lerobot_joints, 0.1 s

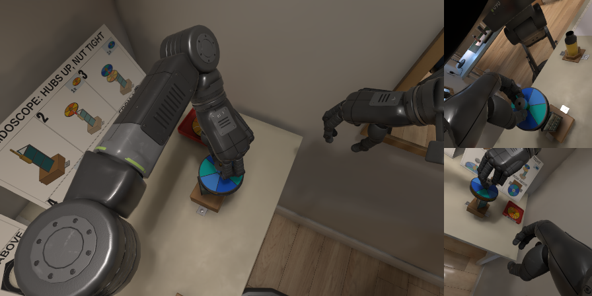R joints 71 74 -51 123 85 -71 14, 416 -267 242, 0 0 -100, 83 56 0, 33, tips 15 23 124, 23 71 126, 6 70 125, -10 40 66, -22 39 60. L joints 95 -6 -89 38 124 -111 -115, 476 -35 206, -1 1 -100, 97 24 0, 17, tips 16 -31 124, 24 -65 125, 6 -62 124, -10 -43 56, -22 -42 51. Torso joints 277. Base. Camera 256 49 691, 46 -18 -87, -37 -93 -1
{"right_j1.pos": 70.5, "right_j2.pos": 74.1, "right_j3.pos": -51.4, "right_j4.pos": 123.0, "right_j5.pos": 85.5, "right_j6.pos": -71.4, "right_j7.pos": 13.8, "right_grip.pos": 35, "right_thumb_x.pos": 14.5, "right_thumb_y.pos": 22.7, "right_thumb_z.pos": 124.3, "right_index_x.pos": 23.4, "right_index_y.pos": 71.2, "right_index_z.pos": 125.8, "right_middle_x.pos": 5.8, "right_middle_y.pos": 70.5, "right_middle_z.pos": 125.2, "right_ring_x.pos": -9.6, "right_ring_y.pos": 40.4, "right_ring_z.pos": 66.2, "right_little_x.pos": -21.7, "right_little_y.pos": 38.8, "right_little_z.pos": 59.6, "left_j1.pos": 95.4, "left_j2.pos": -5.7, "left_j3.pos": -89.3, "left_j4.pos": 38.1, "left_j5.pos": 124.0, "left_j6.pos": -111.1, "left_j7.pos": -115.0, "left_grip.pos": 17, "left_thumb_x.pos": 15.7, "left_thumb_y.pos": -31.3, "left_thumb_z.pos": 124.2, "left_index_x.pos": 24.0, "left_index_y.pos": -64.6, "left_index_z.pos": 124.9, "left_middle_x.pos": 5.7, "left_middle_y.pos": -61.7, "left_middle_z.pos": 124.2, "left_ring_x.pos": -9.9, "left_ring_y.pos": -42.8, "left_ring_z.pos": 56.0, "left_little_x.pos": -22.0, "left_little_y.pos": -42.0, "left_little_z.pos": 50.6, "t1.pos": 277.1, "forward.pos": 0.0, "left.pos": 0.0, "turn_left.pos": 0.0}

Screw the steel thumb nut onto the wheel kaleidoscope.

{"right_j1.pos": 70.5, "right_j2.pos": 74.1, "right_j3.pos": -51.4, "right_j4.pos": 123.0, "right_j5.pos": 85.5, "right_j6.pos": -71.4, "right_j7.pos": 13.8, "right_grip.pos": 34, "right_thumb_x.pos": 14.8, "right_thumb_y.pos": 22.9, "right_thumb_z.pos": 124.2, "right_index_x.pos": 23.4, "right_index_y.pos": 71.5, "right_index_z.pos": 125.8, "right_middle_x.pos": 5.7, "right_middle_y.pos": 70.1, "right_middle_z.pos": 125.1, "right_ring_x.pos": -9.7, "right_ring_y.pos": 39.8, "right_ring_z.pos": 65.5, "right_little_x.pos": -21.5, "right_little_y.pos": 38.7, "right_little_z.pos": 59.6, "left_j1.pos": 95.5, "left_j2.pos": -5.5, "left_j3.pos": -89.4, "left_j4.pos": 38.8, "left_j5.pos": 123.9, "left_j6.pos": -110.8, "left_j7.pos": -114.2, "left_grip.pos": 16, "left_thumb_x.pos": 15.7, "left_thumb_y.pos": -30.3, "left_thumb_z.pos": 124.2, "left_index_x.pos": 24.0, "left_index_y.pos": -65.6, "left_index_z.pos": 124.9, "left_middle_x.pos": 5.7, "left_middle_y.pos": -62.7, "left_middle_z.pos": 124.2, "left_ring_x.pos": -10.0, "left_ring_y.pos": -43.0, "left_ring_z.pos": 56.0, "left_little_x.pos": -21.6, "left_little_y.pos": -42.0, "left_little_z.pos": 50.5, "t1.pos": 277.1, "forward.pos": 0.0, "left.pos": -0.1, "turn_left.pos": 0.0}
